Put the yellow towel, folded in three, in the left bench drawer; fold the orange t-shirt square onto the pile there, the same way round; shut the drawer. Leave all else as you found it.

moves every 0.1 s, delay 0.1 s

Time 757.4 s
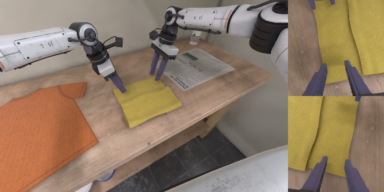C548 R513602373478597489452499588042e571525320 L474601353529595514539502408043e417530280 E482548

R499509504 L499509504
R499511503500500500500 L498510503
R499511502 L498510502
R499510501 L499510501
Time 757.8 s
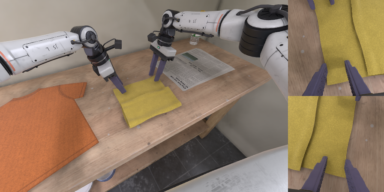C548 R512605375479597489451500587042e567528321 L474605355530595513539500408043e418533281 E482548

R500507501500500500500 L500509501
R500504501
R500502500500500500497 L500502500500500500497
R500502500500500500509
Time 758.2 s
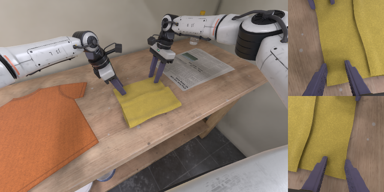C548 R512608376479597488451500587042e566530321 L473608356530595513539501408043e419535281 E482548

hold
L500502500499500500496
L500502500499500500509
L500502500500500500500
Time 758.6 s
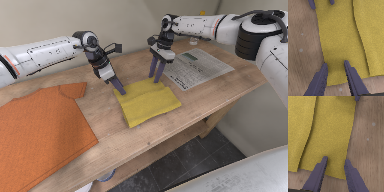C548 R512608376479597489451500587041e566530321 L473608356530595513539500408039e419535281 E482548

hold
hold
R501502500500500500490 L501502499500500500490
R501502499500500500490 L501502499500500500490
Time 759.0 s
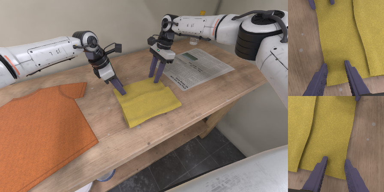C548 R512608376479597489451500587041e566530321 L473608356530595513539500408042e419535281 E482548

R501502498500500500490 L501502498500500500490
R502502498500500500490 L501502498499500500492
R502502498 L501502498
R502502498500500499495 L501502498500500500490
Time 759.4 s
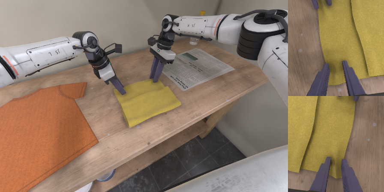C548 R512608375478597489451499587025e567530321 L474608356530595513539501408032e418535281 E482548

L501501497
R502502499499500500496 L500502498500500500493
R502502498 L501502498
R502502498500501500495 L501502498499500500497
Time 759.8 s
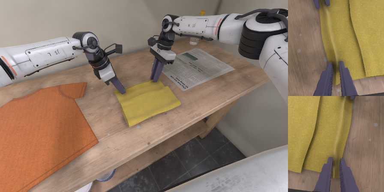C548 R513608375479597488451500587017e568529321 L474608355530594513539501408016e418534281 E482548

R502502498 L501502497
R502502498500500500497 L501502498499500500496
R502502498 L501502498
R502502498500500499497 L501502498500500500497
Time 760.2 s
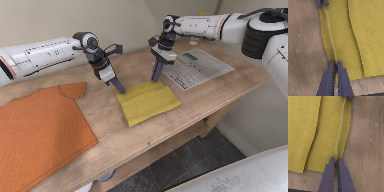C548 R513608374478597489452499588008e569529321 L474608354530595513539500408008e417534281 E482548

R502502498 L501501497
R502502498499500500500
R502502498 L501502498
R502502498 L501502498
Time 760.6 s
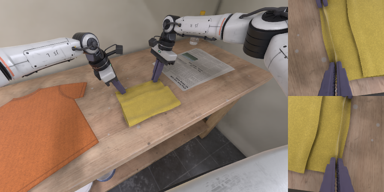C548 R514608373479597489452499587005e570529320 L475608353530594513539500408005e417534280 E482548

R502502498500500500490 L501502497499500500490
R502502498
hold
hold
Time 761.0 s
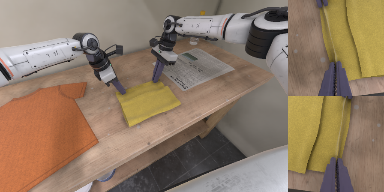C548 R514608373478597489452499587004e571528320 L475608353530594513539500408004e416534280 E482548

hold
R501498499 L500498499500500501500
R502494499501500500500 L501494499501500501500
R502491499 L501491499501499502500
R501489499502501501500 L500489498502499502500
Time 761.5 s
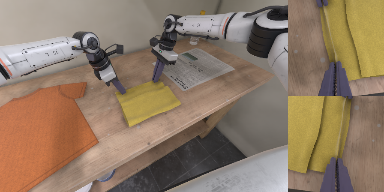C548 R514607372478597489452499588004e572528320 L475607352529595513539501408004e416533280 E482548

R501489498502501501500 L501489498502499502500
R502489497502501501500 L501489497502498502500
R502488497502501501500 L502489496501498502500
R502488495503500502500 L502488495502499502500
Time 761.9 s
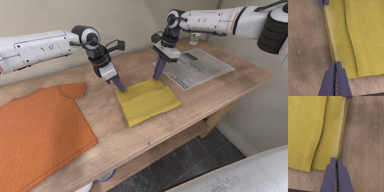C548 R515603371477597492453496588004e577524318 L476603351527595516541504409004e415529279 E482548

R503488493503500502500 L503488493503500503500
R505488491503500502500 L505488491504500503500e496483495
R507488488504500502500 L506488487504499502500e494482494
R508489484504500502500 L507489484504500502500e493483493
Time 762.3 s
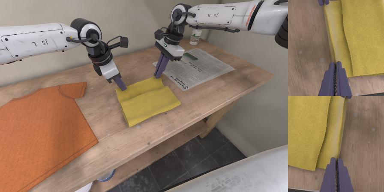C548 R516597368474597497453490588004e584521315 L477597348522595521542510410004e413523278 E482548

R508491482504500502500 L508491482504500502500
R509494482504500503500 L508494482504500502500
R509498483504500503500 L508498482504500502500
R508502483504500502500 L508501483504500502500
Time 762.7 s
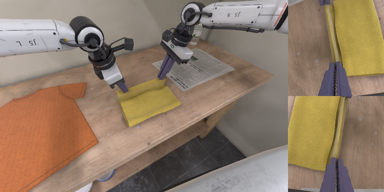C548 R520593361471596503454483587004e596519309 L481593341520594527542517411004e411516275 E482548

R507504484504500502500 L508504484504500502500
R507505485504500502500e519500486 L507505485504500502500
R507506486504500502500 L507506486504500502500
R506506488504500502500 L506506488503500502500
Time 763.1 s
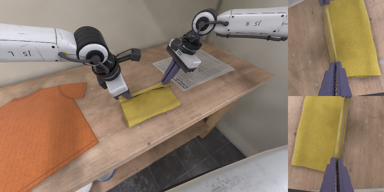C548 R523595353468594510455476586004e605519303 L484594333517593533541524412004e410512273 E482548

R505507490503499502500 L505507490503500502500
R504507491502499502500 L504507491503500502500
R504508493502500501500 L504508492503500501500
R504508494502500501500 L504508494502500501500
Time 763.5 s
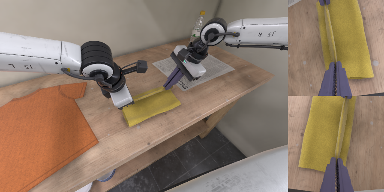C548 R525597349465593514455471584004e611522299 L486597329514591538541529413004e412510273 E482548

R502508495502500501500 L503508495502500501500
R502508496502500501500 L502508495502500501500
R502507496502500501500 L501507496502501501500e505498501
R501506497502500501500 L501506498
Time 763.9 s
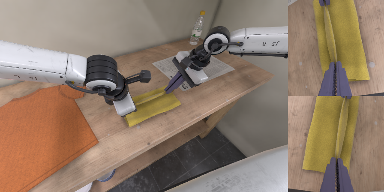C548 R526601346464592516456468584004e614524297 L488601326513590541540533414004e414511274 E482548

R501504499 L501504499501500501500
hold
hold
hold
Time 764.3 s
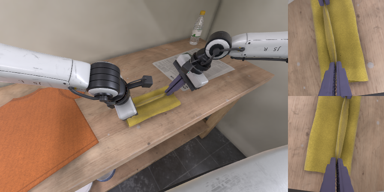C548 R527603345463591518456466583004e615525296 L488603326513590542539534415004e415510275 E482548

R500499500500500500519 L500499500500500500520
R500499500500500500530 L500499500500500500531
R500498500 L499498500
R500498500499500500529 L500498500499500499531
R500498501497500499500 L500498500497500498500
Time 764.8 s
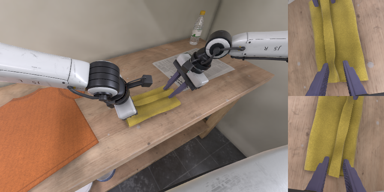C548 R527602345463591517456466583044e615525296 L488602325513590542539534415044e415510274 E482548

R499498502496500497512 L499498501496500498512
R499497502496500497500 L499497503495500498500
R499497502495500497500 L499497503495500498500
R499498503495500498500 L499497503495500498500
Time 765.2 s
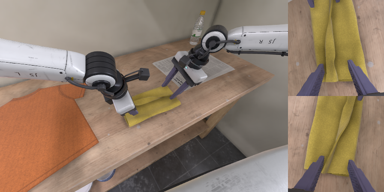C548 R527601346467594512455473585058e612523298 L488601326516592536541527413058e413511274 E482548

R498499503495500497500 L499498503494500497500
R499500502493500496500 L499500502492500496500
R499500502490500495503 L499501501490500495503
R500501501489500494500 L500502501489500495500
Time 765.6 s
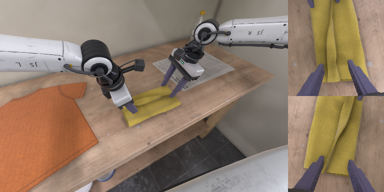C548 R526601347472596502454485587058e607521303 L487600327520595525542515410058e411514274 E482548

R500502500490500494500 L500502501489500495500
R500502500490500494500 L500502500490500495500
R500502501490500494500e477497513 L500502500490500495500
R500503501490500495500 L499503500490500495500
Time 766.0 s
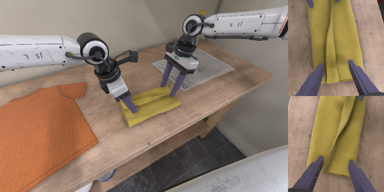C548 R526601347479597488453501588061e597520309 L487601327527596511542499409061e410521276 E482548

R500504500491500495500 L500504501490500495500
R499504500491500495500 L500504501491500496500
R499503501492500496500 L500503500492500496500
L500502500495500498500
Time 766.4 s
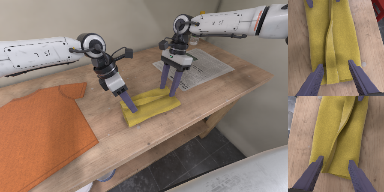C548 R526603347487595472454520586061e587521314 L487603328535594495541480411061e411528277 E482548

R500501499499500499500
hold
hold
R501500499 L500500498
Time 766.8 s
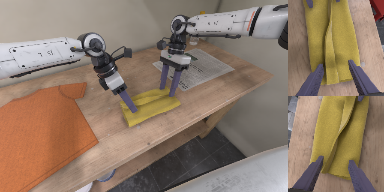C548 R526603347489595469454522586061e584522316 L487603328536593493541477412061e412529278 E482548

R502500497 L501500496
R503500495 L502500495
R503500494 L503500494
R503498493 L503499493
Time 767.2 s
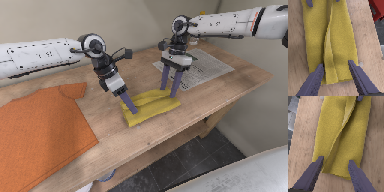C548 R527603346489595470454522586061e586522315 L488603326535593493541478412061e412529278 E482548

R504497492 L503497492
R504496492 L503496492
R504496492 L504496492
R504497491 L505497492
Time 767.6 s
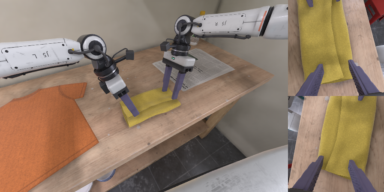C548 R528602342489595470454522586061e589521313 L489602322535593493541478412061e410528277 E482548

R504499491 L505498491
R504500491 L504500491
R504500491e506496496 L503501491
R504500491 L504501491
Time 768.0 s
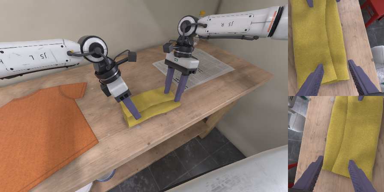C548 R530602338489595470454522586061e593521311 L491601318535593493541478412061e410527277 E482548

R504500491 L504500491
R504500491 L504500491
R504499491 L504499491
R504499491 L504499491
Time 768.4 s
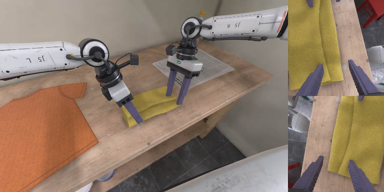C548 R532602334489595470454522586061e596520309 L493601314535593493541478412061e409526276 E482548

R504498491 L504498491
R503496492501500500500 L503496492501500500500e500491498
R503494494503500501500 L503494493503500501500e501488498
R503491495503500502500 L503491494503500502500
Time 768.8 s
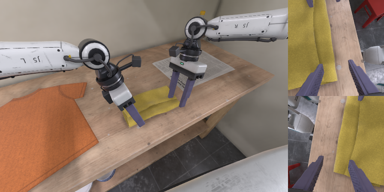C548 R533600331488595471454521587061e600519307 L494600311535593494541479411061e408523275 E482548

R502487495503500502500 L503487495504500502500
R502485495503500502500 L502485496504500502500
R502486496503500502500 L502485496503500501500
R501492498 L501491497
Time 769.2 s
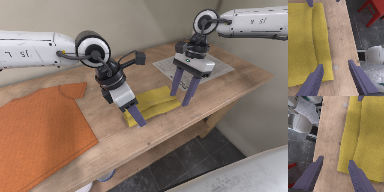C548 R534594329485596476454515587061e605518303 L495594309532595500542486410061e409518274 E482548

R500497499
hold
R500500500
B499500500
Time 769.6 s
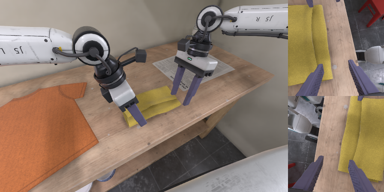C548 R535593328485596477454514588061e606518302 L496593308532595500542486410061e408516273 E482548

B492500503
B481500508
B468500514
B456499518
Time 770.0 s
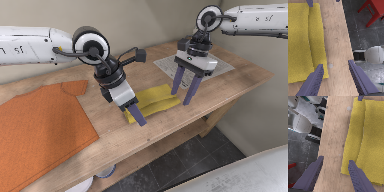C548 R535593328485596476454514587061e606518302 L496593308532595500542486410061e408516275 E482548

B447499522
B442499525
B439499526
R499500500 B440498526
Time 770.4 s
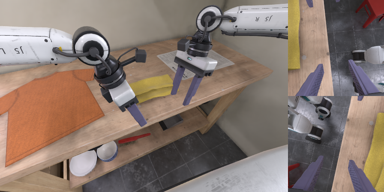C548 R535593328485596477454514587061e606518304 L496593308532595500542486410061e408516278 E482548

B443498524
B450499521
B460500517
R500501501 B472500513
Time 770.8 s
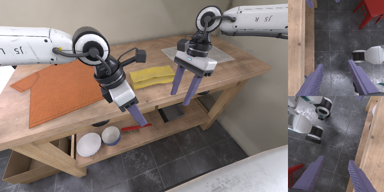C548 R534593328485596477454514588061e606518304 L496593308532595500542486410061e408516277 E482548

L500501502 B485499507
R501501501
hold
hold
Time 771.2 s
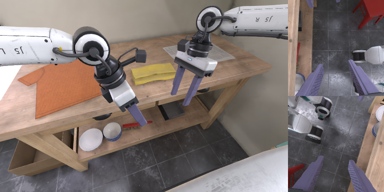C548 R535593328485596477454514588061e606518302 L496593308532595500542486410061e408516273 E482548

hold
hold
hold
hold
E507501
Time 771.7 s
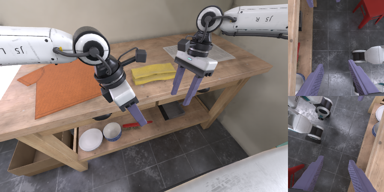C548 R535593328485596477454514588061e606518302 L496593308532595500542486410061e408516273 E482548

E529506
E557511
E576515
E573514
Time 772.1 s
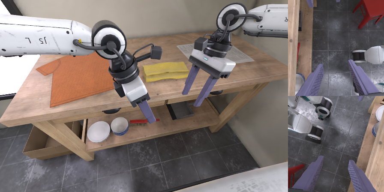C550 R549593322482596479467514593061e616517286 L507592308532595495528486405061e416516287 E490550

E550509
hold
hold
hold
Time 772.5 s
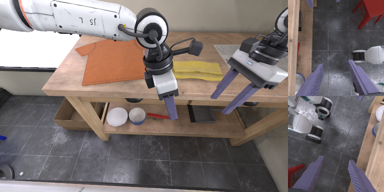C552 R567592310478596484488514598061e625517260 L523592305530595489507486401061e430515304 E503552

hold
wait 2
L497503500498497497500
L493506500497494493500
L491508501497493492500
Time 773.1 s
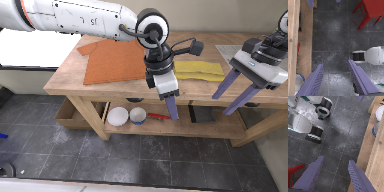C552 R567592310477596484488514598061e625517259 L523592305532594488508485402061e428516304 E503552

L491507501496493492500
L492508500496493491500
L492508501496492491500
L491508501496492491500
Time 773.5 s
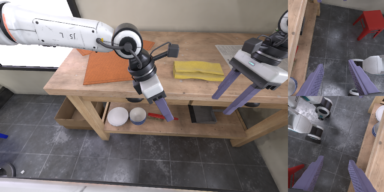C552 R567592310477596484488514598061e625517259 L520595305545588487516478404061e416521303 E503552

L491508501495492491500
L491509501495491490500
L490509501496491490500
L490508501496491490500
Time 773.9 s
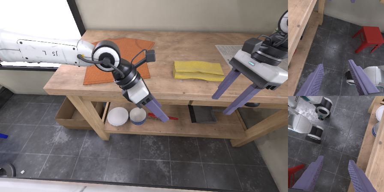C552 R567592310477596484488514598061e625517259 L516599306557581488524469408061e404529299 E503552

L491508502495491489500
L491509502495491489500
L491509502495491489500
L491508502495491489500
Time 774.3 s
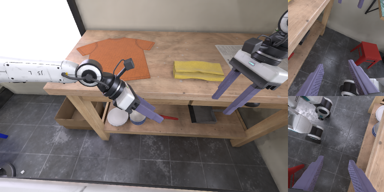C552 R567592310477596484488514598061e625517259 L512602306571570492531459414061e392538292 E503552

L491508503495490489500
L491508503494490489500
L490508503494490488500
L490508503495490488500
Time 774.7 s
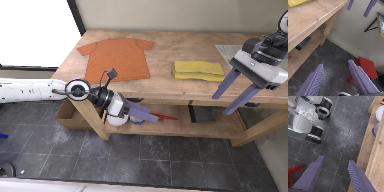C552 R567592310477596484488514598061e625517259 L507607308584555499535445424061e384547283 E503552

L491509503495490488500
L492509504495490488500
L491508504495489488500
L491508503495489488500
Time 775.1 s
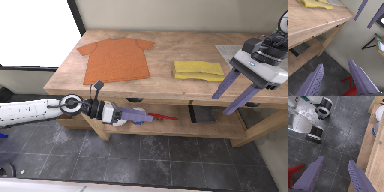C552 R567592310477596484488514598061e625517259 L503610309592539508534432435061e378560271 E503552

L491509503495490488500
L492508503495490488500
L493508503494489488500
L492509503495490490500
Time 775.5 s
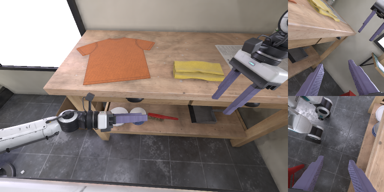C552 R567592310477596484488514598061e625517259 L499614311595523521531422446061e377574257 E503552

L492509504496492491500
L493509505496492491500
L493509505496492491500
L493509506496492491500
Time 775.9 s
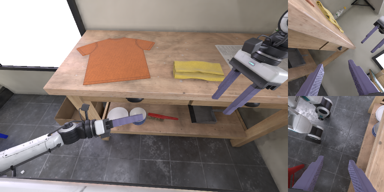C552 R567592310477596484488514598061e625517259 L496618313594511532525414456061e380584244 E503552

L493508507496492491500
L494508508496492491500
L494508508496492492500
L494509508496492492500
